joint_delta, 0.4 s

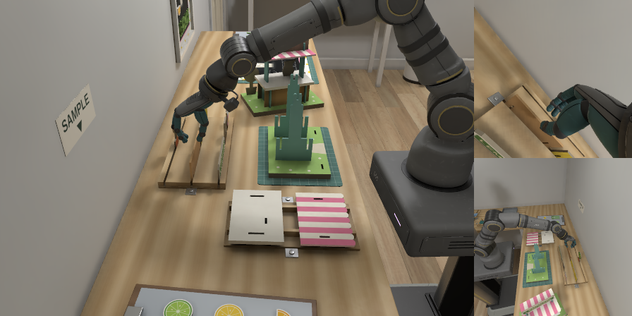R joints 22 30 24 88 -32 30 20, 612 -41 911, -1 -9 -100, 100 -7 0, 19, tips 13 24 104, 18 55 105, 4 55 105. Torso joints 468. Base. Camera 516 774 1385, 0 -84 -55, -100 1 -1

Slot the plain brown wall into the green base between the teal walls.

R484522466535472434527491t501504500i500496500m500499500 B500500500
